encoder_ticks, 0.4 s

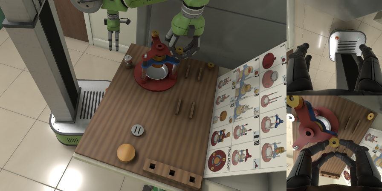R joints 14 -19 76 57 118 150 103, 469 -293 1033, 0 1 -100, 100 2 0, 23, tips 18 -19 147, 18 20 146, -18 7 143, -18 -7 143. L joints -16 -30 2 94 158 78 -96, 209 161 696, 0 0 -100, 0 -100 0, 126, tips 18 74 147, 18 -74 147, -18 -74 147, -18 74 147. Torso joints 829. Base. Camera 303 -825 1526, 6 58 -81, 100 -2 6
2207,1830,2915,2691,3394,3758,3221,23,18,-19,147,18,20,146,-18,7,143,-18,-7,143,1867,1705,2074,3115,3846,2935,954,126,18,74,147,18,-74,147,-18,-74,147,-18,74,147,829,0,0,2048

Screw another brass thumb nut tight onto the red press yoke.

2201,1801,2897,2766,3327,3832,3784,8,18,-10,144,18,8,142,-18,5,143,-18,-6,142,1867,1697,2084,3121,3843,2943,951,126,18,74,147,18,-74,147,-18,-74,147,-18,74,147,825,0,0,2048
